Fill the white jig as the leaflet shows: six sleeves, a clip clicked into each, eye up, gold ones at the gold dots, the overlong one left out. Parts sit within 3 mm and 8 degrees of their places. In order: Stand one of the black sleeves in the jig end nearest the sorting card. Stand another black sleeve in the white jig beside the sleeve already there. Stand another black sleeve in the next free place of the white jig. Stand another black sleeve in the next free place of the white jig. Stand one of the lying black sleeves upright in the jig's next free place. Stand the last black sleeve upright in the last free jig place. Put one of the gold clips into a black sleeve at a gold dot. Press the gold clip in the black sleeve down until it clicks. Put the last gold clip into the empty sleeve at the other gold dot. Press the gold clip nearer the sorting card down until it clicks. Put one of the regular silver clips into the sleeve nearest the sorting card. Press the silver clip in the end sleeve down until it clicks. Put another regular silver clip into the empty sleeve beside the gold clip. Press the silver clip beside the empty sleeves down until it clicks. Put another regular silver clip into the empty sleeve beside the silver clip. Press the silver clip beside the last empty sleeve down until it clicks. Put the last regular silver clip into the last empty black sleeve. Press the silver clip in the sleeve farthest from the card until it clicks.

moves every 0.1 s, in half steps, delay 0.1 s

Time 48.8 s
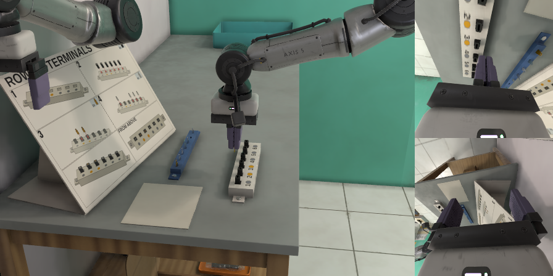C525 R419567429500600500401500516094e448549500 L513615481500600500401499517001e589538474

L508508488
L503504497498500499500
hold
hold
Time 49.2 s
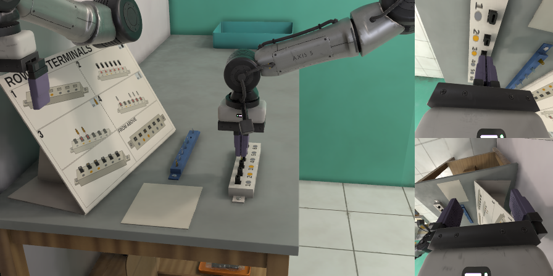C525 R419567429500600500401500516094e448549500 L514616478500600500401500517001e589538474

hold
L500504500
L499508502
L499510502
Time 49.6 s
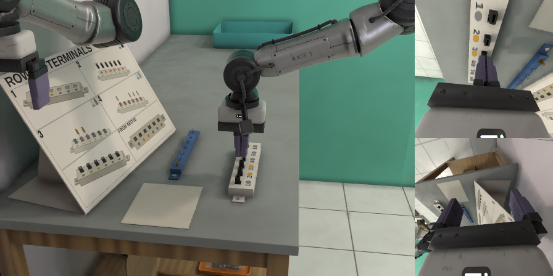C525 R419567429500600500401500516094e448549500 L514617479500600500401500517001e589538474

L500512500
L501512498
L500512500
L499512502
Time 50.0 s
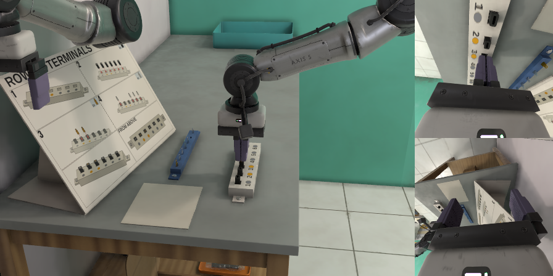C525 R419567429500600500401500516094e447549500 L514619479500600500401500517001e588539475

L500510500
hold
L500502500
hold
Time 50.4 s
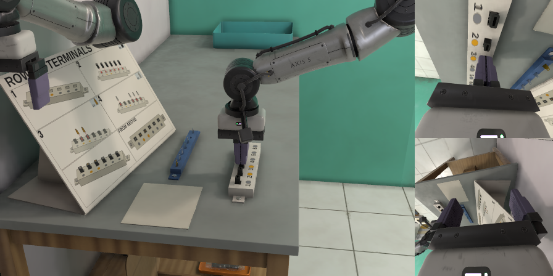C525 R419567429500600500401500516094e447549500 L514621479500600500401500517001e588539475

hold
hold
hold
L500500500500500500511
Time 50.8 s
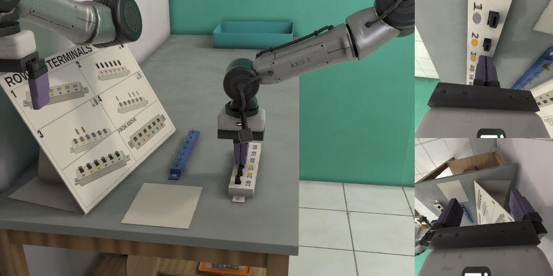C525 R419567429500600500401500516094e447549500 L514621479500600500401500517001e588540475

hold
hold
hold
hold
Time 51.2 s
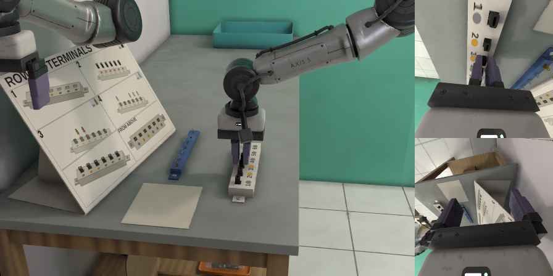C525 R419567429500600500401500516094e448549500 L514621479500600500401500517012e588540475

hold
L500498500
L497494500
L493492502
L487496502
L485504503
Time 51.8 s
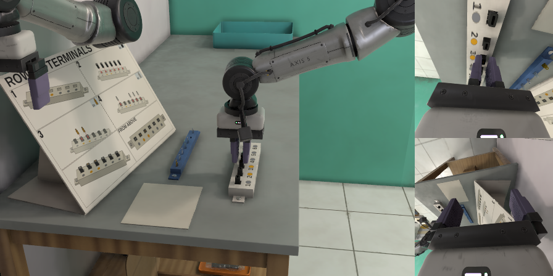C525 R419567429500600500401500516094e448549500 L514620479500600500401500517012e588540475

L490514502
L497518500e491502498
L503516500
hold
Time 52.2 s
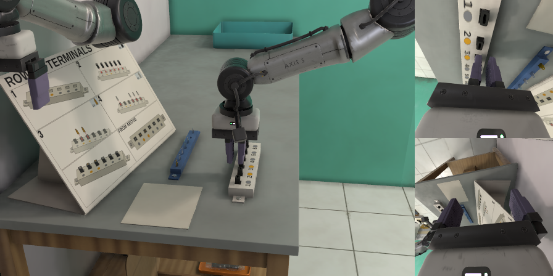C525 R419567429500600500401500516094e448549500 L511621479500600500401500517012e585540475

hold
hold
L502498501
L499482502
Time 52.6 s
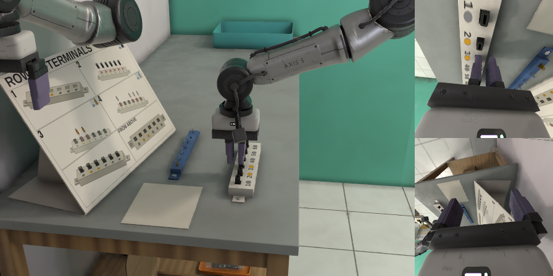C525 R419567429500600500401500516094e448549500 L511621479500600500401500517012e585540475

L472474505
L441476507
L406488514e420520494
L388498516e398524499
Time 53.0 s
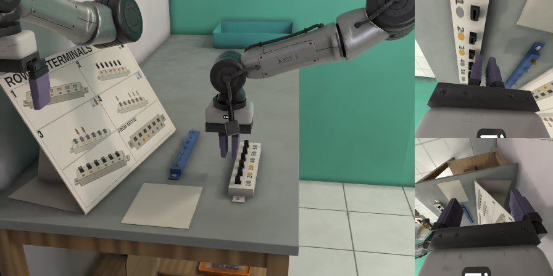C525 R419567429500600500401500516094e447549500 L503617480500600500401500517012e577542474

L389506515e396522507
L403512514e406518514
L436518510e434512512
L462518507
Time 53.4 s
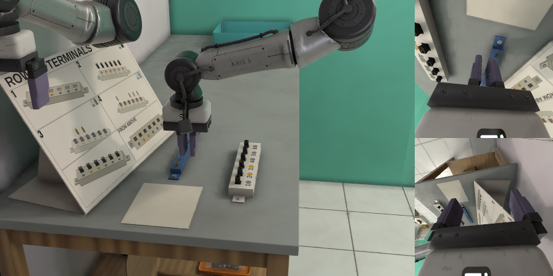C525 R418567429500600500401500516094e448549500 L481619483500600500401500517012e557546476

L486512504
hold
hold
L501500498
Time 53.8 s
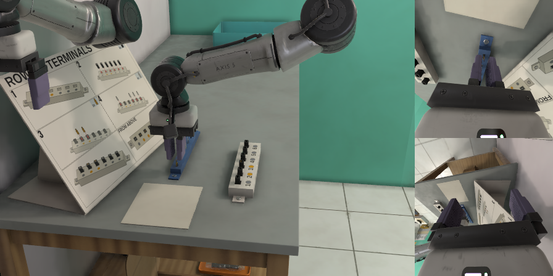C525 R419567429500600500401500516094e447549500 L478621484500600500401500517012e555547477

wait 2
L500506500
L500512500
L500520500
L500522500
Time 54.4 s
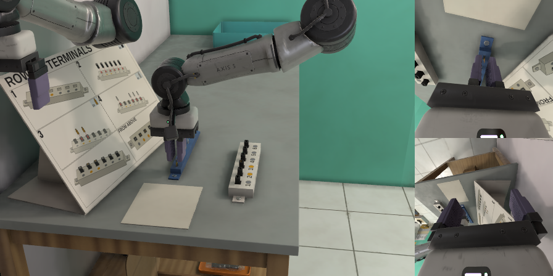C525 R419567429500600500401500516094e448549500 L479622484500600500401500517012e555547477

L500514500
hold
hold
L500500500500500500488
hold
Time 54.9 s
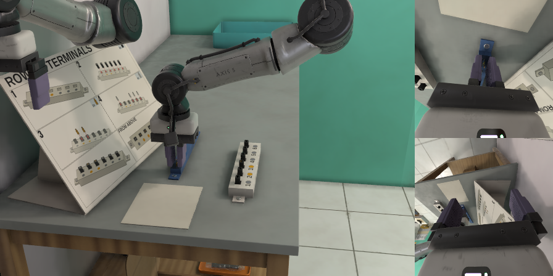C525 R419567429500600500401500516094e448549500 L478625484500600500401500517012e554548478

hold
hold
hold
hold
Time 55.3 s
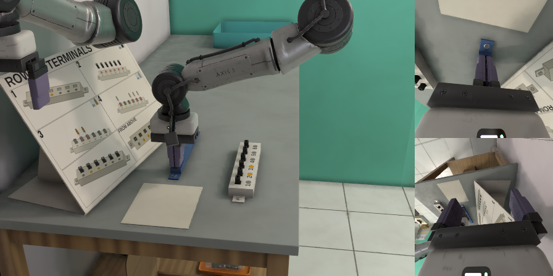C525 R419567429500600500401500516094e448549500 L479625484500600500401500517001e554548478

L500492500
L500478500
L511468494
L529464488
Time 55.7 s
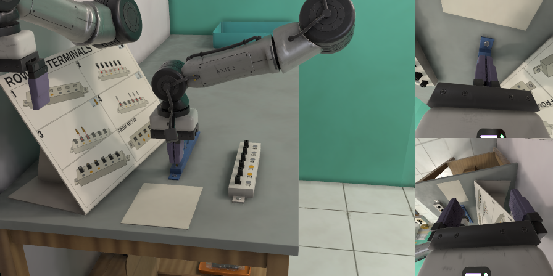C525 R418567429500600500401500516094e447549500 L479622484500600500401500517001e555547478

L554468478e556482475
L577474469e576476473
L592482464e591472478
L598488463e594470483
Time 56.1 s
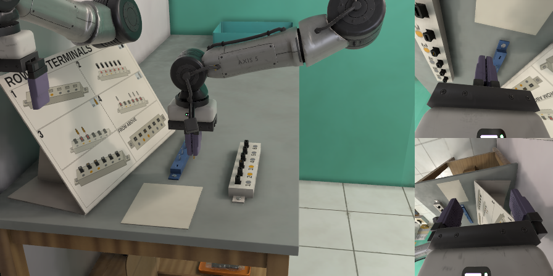C525 R418567429500600500401500516094e448549500 L491615479500600500401500517001e566544473

L591496465e584470488
L579502470
L557508478
L537512485
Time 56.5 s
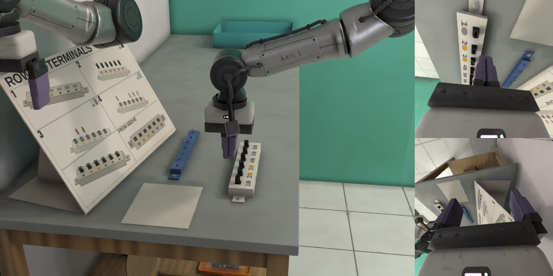C525 R419567429500600500401500516094e447549500 L509615472500600500401500517001e584538470

L519510493
hold
hold
hold
L500504500
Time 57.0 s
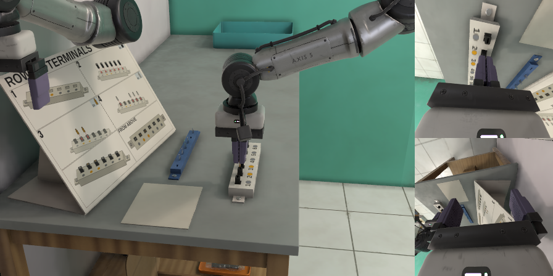C525 R419567429500600500401500516094e448549500 L513616471500600500401500517001e588537471

L500508500
L500510500
L500510500
L500512500
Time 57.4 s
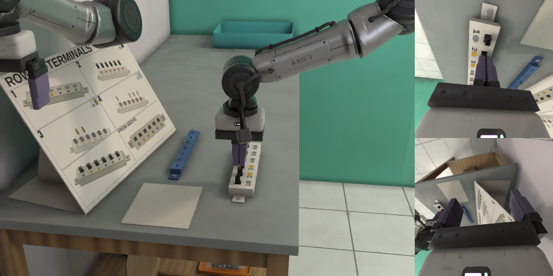C525 R419567429500600500401500516094e448549500 L513618470500600500401500517001e587537471

L500512500
L500512500
L500512500
hold
